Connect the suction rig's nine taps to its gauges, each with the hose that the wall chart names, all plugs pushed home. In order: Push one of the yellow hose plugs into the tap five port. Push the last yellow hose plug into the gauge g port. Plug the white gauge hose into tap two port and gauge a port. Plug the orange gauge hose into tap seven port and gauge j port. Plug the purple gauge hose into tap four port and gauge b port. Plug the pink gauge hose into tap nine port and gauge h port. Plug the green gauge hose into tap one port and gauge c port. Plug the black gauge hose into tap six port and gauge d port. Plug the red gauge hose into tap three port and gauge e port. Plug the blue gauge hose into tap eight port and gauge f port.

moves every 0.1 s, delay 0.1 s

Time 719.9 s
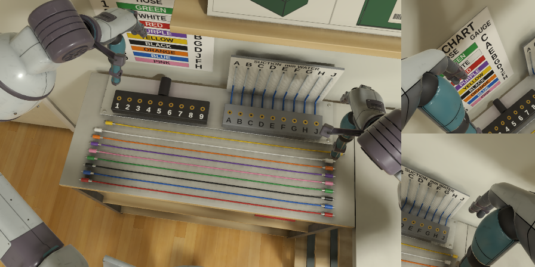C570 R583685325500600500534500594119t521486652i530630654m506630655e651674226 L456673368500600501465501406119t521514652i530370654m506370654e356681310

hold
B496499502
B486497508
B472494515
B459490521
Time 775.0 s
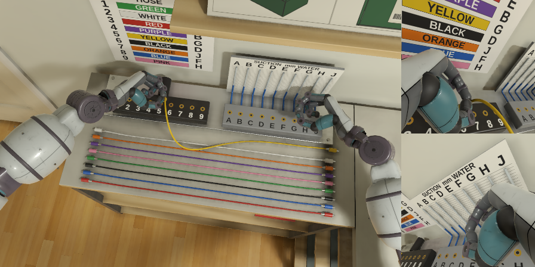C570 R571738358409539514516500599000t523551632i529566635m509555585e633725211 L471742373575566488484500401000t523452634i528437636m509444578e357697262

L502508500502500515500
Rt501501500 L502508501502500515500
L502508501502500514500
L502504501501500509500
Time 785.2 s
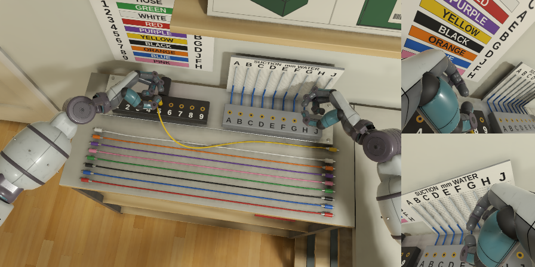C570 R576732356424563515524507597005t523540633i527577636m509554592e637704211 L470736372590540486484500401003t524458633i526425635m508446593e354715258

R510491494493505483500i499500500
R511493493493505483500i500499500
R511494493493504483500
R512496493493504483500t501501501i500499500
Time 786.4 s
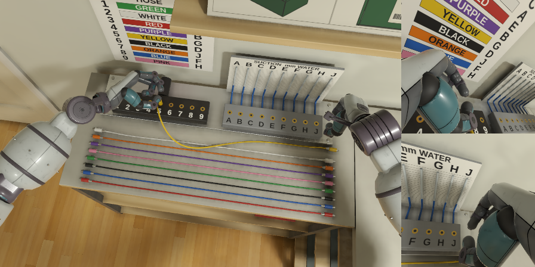C570 R595731344483599500549509587005t524540634i526577636m509554593e635683214 L470736372590541486484500401003t524458633i526425635m508446593e355715258

R511518490492504484500
R509522491492504484500e490495513
R507526492493504484500e489496514
R505530494493504484500e486500518
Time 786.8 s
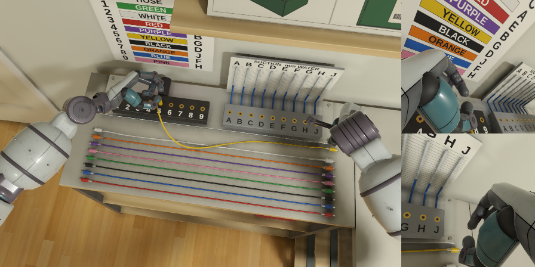C570 R602740339509599488558505581005t524540634i526577636m509554593e630680219 L470736372590541486484500401003t524458633i526425635m508446593e355715258

R503531495493504485500
R501529497495502490500
R500525499497501495500
R499514500
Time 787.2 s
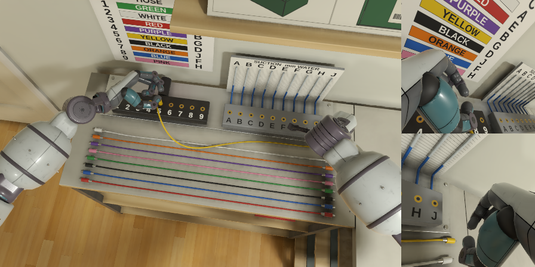C570 R604752336525594479562500578005t524540634i526577636m509554593e626683225 L470736373590541486484500401003t524458633i526425635m508446593e355715258

R499505500
hold
hold
hold
R506508499500498503500t500498500i500502500
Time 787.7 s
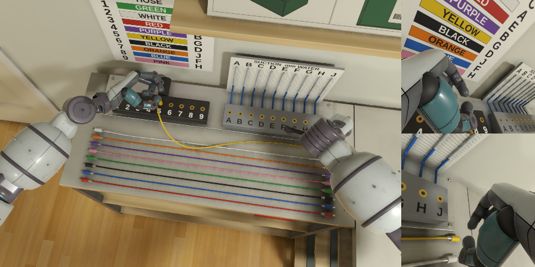C570 R604754337526594479563500578005t524540634i526577636m509554593e626683226 L470736372590541486484500401003t524458633i526425635m508446593e355715258

R512515499501496505500t500497500
R515519499502494507500e514508484
R512519499503494508500
R508519499502495507500
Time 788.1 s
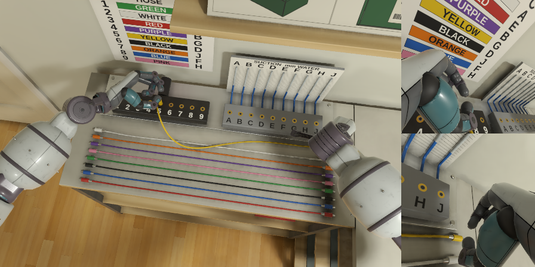C570 R608760336521596481558503581008t524538634i526579636m509554593e630686221 L470736373590541486484500401003t524458633i526425635m508446593e355715258

R504519499501497505500
R502515500
R501513500
R501509500
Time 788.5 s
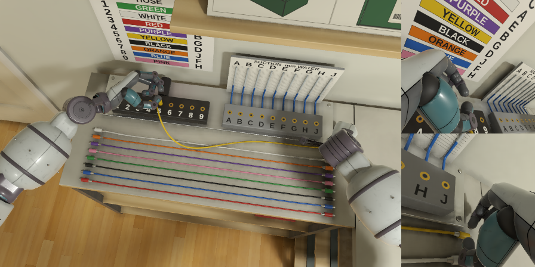C570 R610768336515597484554506584009t524537634i526579636m509555593e633691218 L470736373590541486484500401003t524458633i526425635m508446593e355714258

R500506500
R500503500
hold
Rt500500499
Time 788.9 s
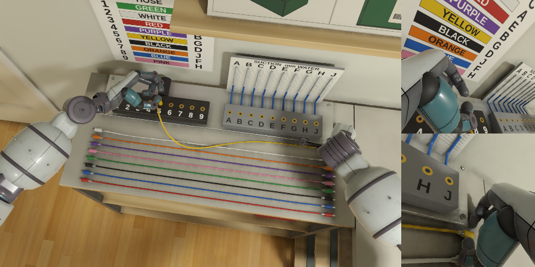C570 R610770336515598484554506584009t524537634i526579636m509555593e633692218 L470736372590541486484500401003t524458633i526425635m508446593e355714258

hold
hold
R500501500
R500502500
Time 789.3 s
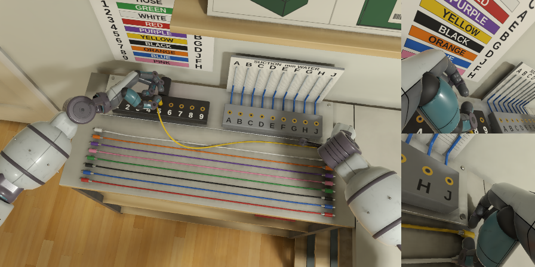C570 R610770336515598484554506584009t524538633i526579636m509555593e633692218 L470736373590541486484500401003t524458633i526425635m508446593e355714258

R500502500i499501499
Rt500500501
R500502500
hold
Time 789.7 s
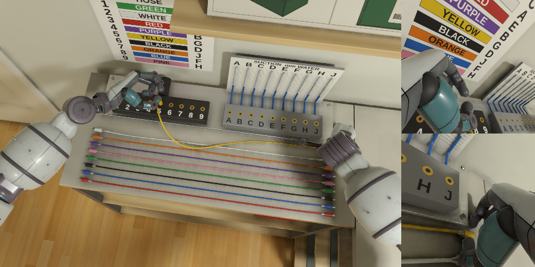C570 R610770336515598484554506584009t524538633i526580635m509555593e633692218 L470736372590541486484500401003t524458633i526425635m508446593e355715258

Ri500499500
hold
Rt500501500i500499501
Rt500505500i500496501
hold
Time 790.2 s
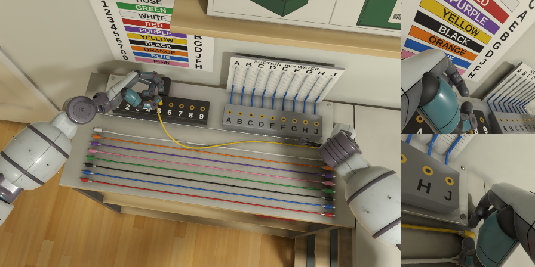C570 R610770336515598484554506584008t524538633i526579635m509555593e632692218 L470736372590541486484500401003t524458633i526425635m508446593e355715258

Ri501495500
R500503499t500503500i501494500
hold
Rt500503500i501494500
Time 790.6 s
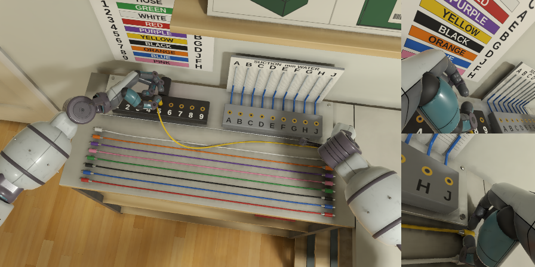C570 R610770336515598484554506584001t524543634i527575636m509555593e633692218 L470736372590541486484500401003t524458633i526425635m508446593e355715258

Rt500500499i501494499
Rt501502498i501495497
Rt501510494i502489493m500500497
Rt503518490i504483489m500499496
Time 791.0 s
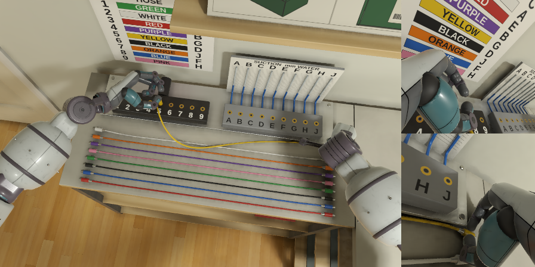C570 R610770336515598484554505584000t524544633i527572636m509555593e633692218 L470736372590541486484500401003t524458633i526425635m508446593e355715258

Rt503519490i504481488
Rt503520490i504480488m500500496
Rm500500496
Ri504479487m500500496
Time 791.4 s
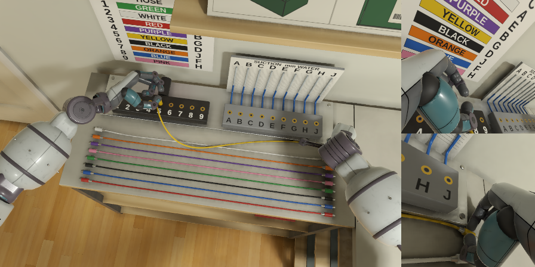C570 R610770336515598484554506584000t524545632i527572636m509554587e633692218 L470736372590541486484500401003t524458633i526425635m508446593e355715258

Rt503519490m500500496
hold
R499502500500499500500m500500496
R500498500
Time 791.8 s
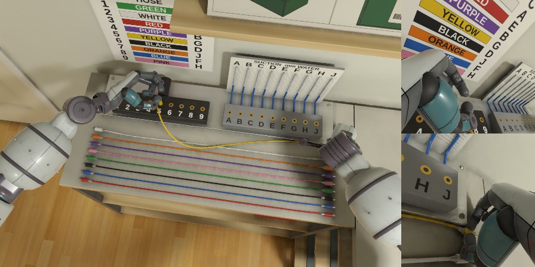C570 R610770336515598484554505584000t524546632i528571636m509554583e633692217 L470736372590541486484500401003t524458633i526425635m508446593e355715258

R502494500m500501497
R505492498500496499500
R509492496501492498500t502515492i502482489m500501498
R514494495502489498500t502512495i502486492m500501497
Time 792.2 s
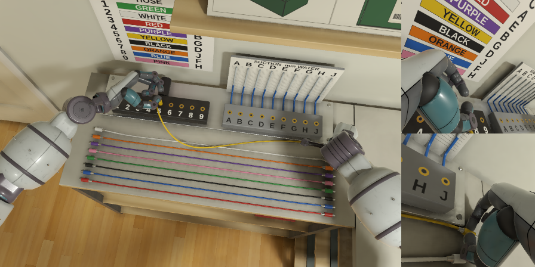C570 R612768336516597485550505586000t525546632i528571636m509555580e635691215 L469736373590540486484500401003t524458633i526425635m508446593e354715258

R516496494502487499500t501508496i500490494
R516499494501487499500t501509496i499489494m500501499
R516502495501488499500t502511494i501487492
R513505495501489499500t502514493i503485491m500500501e509499484
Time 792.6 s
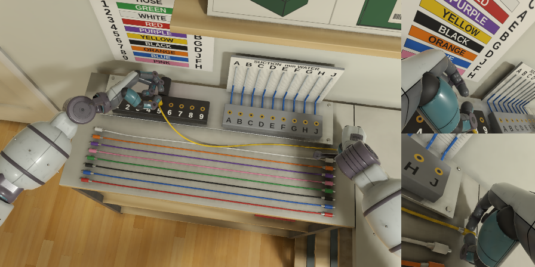C570 R619767333521597490534502594000t525545633i527571636m509556577e640692206 L470736372590541486484500401003t524458633i526425635m508446593e355715258

R510506496501490499500t502512494i502487492
R507506498501493499500t501514493i501485491
R504507499501497500500t501513493i499486491
Rt502509496i502490494m500500499
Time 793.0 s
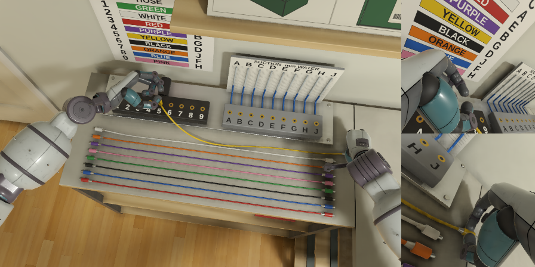C570 R623769332524597495521500598000t524545633i527571636m509556578e642692202 L470736372590541486484500401003t524458633i526425635m508446593e355714258

Rt502508496m500501500
Rm500500501
Rm500500501
hold
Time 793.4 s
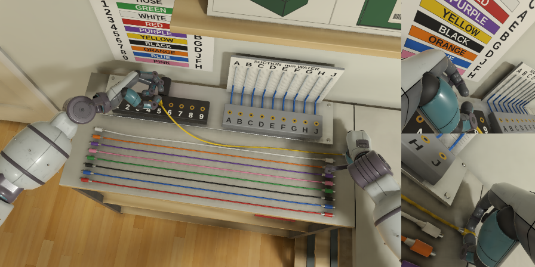C570 R623770332524597495521500598000t525545633i528570636m509556578e642693202 L470736373590541486484500401003t524458633i526425635m508446593e355714258

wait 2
Rt501507497i501493496
Rt500502499i500497499
Rt500499500i500501500
hold
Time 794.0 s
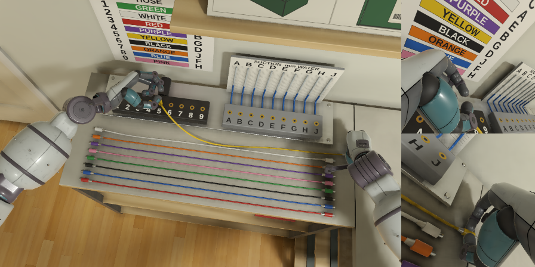C570 R623770332523597495521500598000t525544633i528571636m509556578e642693202 L470736373590541486484500401003t524458633i526425635m508446593e355714258

Rt500499500i500501500
Rt500499500i500501500
Rt500497500i500503500
Rt500494500i499507499m500499504
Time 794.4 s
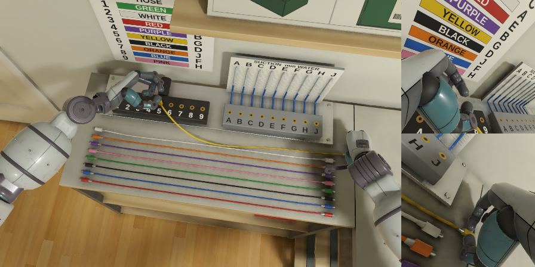C570 R623770332524597495521500598001t525543633i528573636m509556578e642693202 L470736373590541486484500401003t524458633i526425635m508446593e355714258

Rt500495500i499505499m500498509
Rt500498500m500498509
Ri499500500m500499509
Ri499500500m500500506
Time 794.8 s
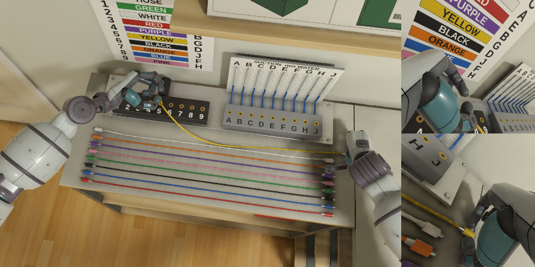C570 R623770332524597495521500598007t525538633i527578635m509554587e642693202 L470736373590541486484500401003t524458633i526425635m508446593e355714258

hold
R500496500500500499500
R499492500500499498500m500500501
R497486500500498497500
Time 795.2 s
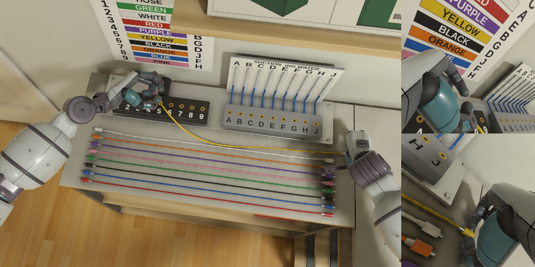C570 R623769332524597495521500598007t524539633i526578635m509554592e642692202 L470736373590541486484500401003t524458633i526425635m508446593e355714258

R496481500499498496500
R493477501499498496500
R489477501499497496500
R488479501499497496500e497488504
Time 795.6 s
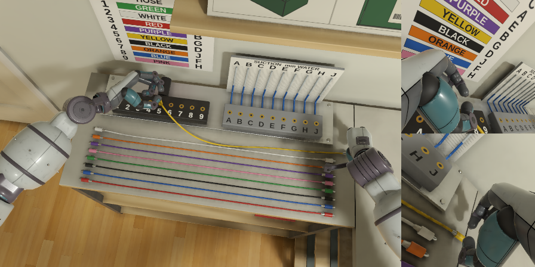C570 R621761332530595495518499598007t525539633i526578635m509554592e642689203 L470736372590541486484500401003t524458633i526425635m508446593e355715258

R490483502499498496500
R494491501
R498497500
hold
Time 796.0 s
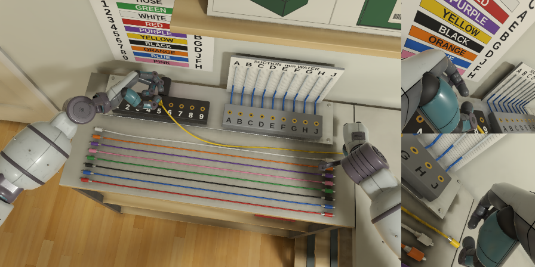C570 R617755333534594495515500599007t525539633i526578635m509554592e641686204 L470736373590540486484500401003t524458633i526425635m508446593e355715258

hold
hold
hold
R497511501502499499500t499503500i500497500
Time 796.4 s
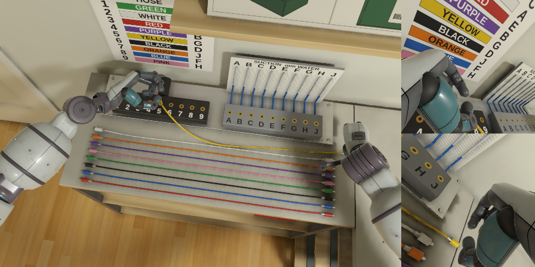C570 R617754333534594495515500599007t525539633i526578635m509554592e641686204 L470736373590541486484500401003t524458633i527425635m508446593e355714258

R494521502503499498500t500504499i501495498m500500499
R495525502503499497500t500500501i500499500m499500500
R496523502503499497500t500501500i500498500
R498520500t501507497i501493497m500500498e500507501
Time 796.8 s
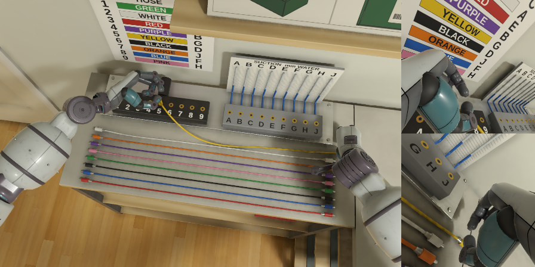C570 R616764334538593499514495599003t524541633i527575635m508554592e640691205 L470736373590541486484500401003t524458633i526425635m508446593e355714258

R499516499501499500500t500500501i500500501m500500501e500502500
R500511500t500499501e500502500
R500508500i499504502
hold
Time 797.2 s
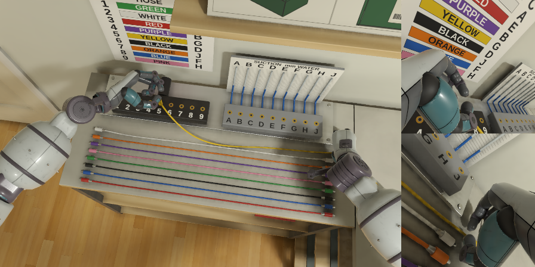C570 R615770333538593500513494599002t524542633i527575635m508554593e640692206 L470736372590541486484500401003t524458633i527425635m508446593e355715258

hold
hold
hold
hold
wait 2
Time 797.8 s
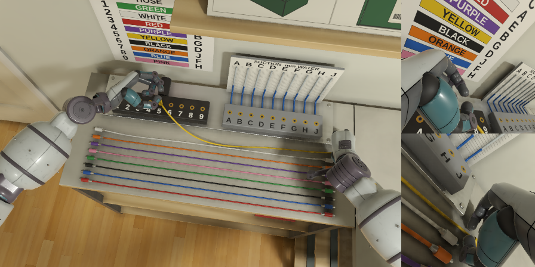C570 R615770333538593501513494599002t524541633i527575635m508554593e640692206 L470736373590541486484500401003t524458633i526425635m508446593e355715258

hold
R501500500
hold
R502501501
R502502501
R501502501
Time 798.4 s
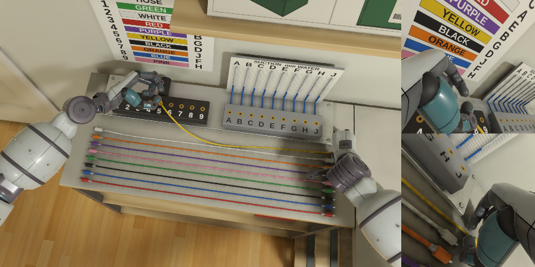C570 R616770334538593501513494599002t524541633i527575635m508554593e640692205 L470736372590541486484500401003t524458633i526425635m508446593e355715258

R501502501
hold
R501501500
hold
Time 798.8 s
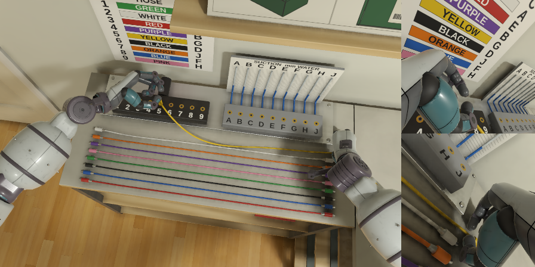C570 R616770334537593501513494599002t524542633i527575635m508554593e640693206 L470736372590541486484500401003t524458633i526425635m508446593e355715258

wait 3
R501501501i500501500
R501502501
hold
Ri500501501
hold
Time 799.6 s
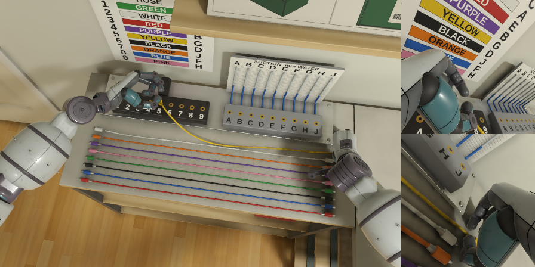C570 R617770334537593501513494599002t524542633i527575635m508554593e640693206 L470736372590541486484500401003t524458633i526425635m508446593e355715258

hold
Rt500503500i500497500
Rt500505500i500496500
Ri500495500
Rt500504500i501496500
Rt500503500i501496500
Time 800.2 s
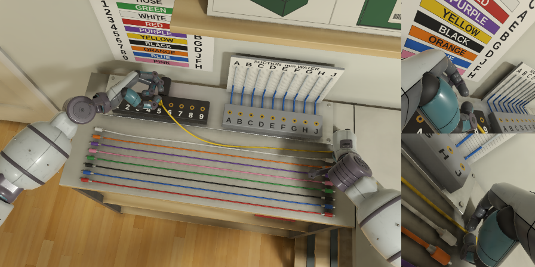C570 R617770334537593501513494599000t524546633i527571635m508554593e640693206 L470736372590541486484500401003t524458633i526425635m508446593e355715258

Rt500503500i501496500
Rt500499500i500501501
Rt501507496i501493497m500500498
Rt502515491i502486492m500499496
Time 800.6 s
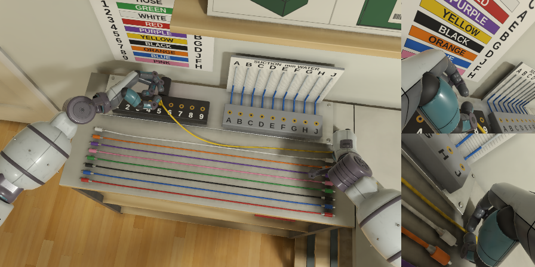C570 R617770334537593501513494599000t524547633i528569635m508554593e640693206 L470736372590541486484500401003t524458633i526425635m508446593e355715258

Rt503521488i504480488
Rm500500496
Rt503518490i503484490m500500496
Rt504520489i504482489m500500496
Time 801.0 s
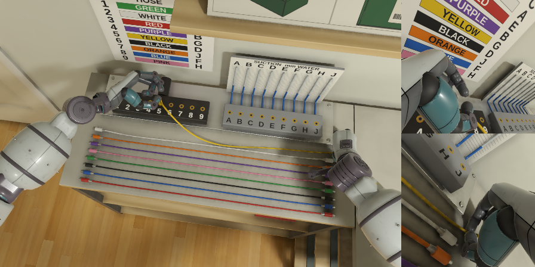C570 R617771334537593501513494599000t524550632i528567634m508554588e640693206 L470736372590541486484500401003t524458633i526425635m508446593e355715258

Rm500500496
Rt503519488m500500496
R500500500t504520488i504481488m500500496
R500497500m500500496
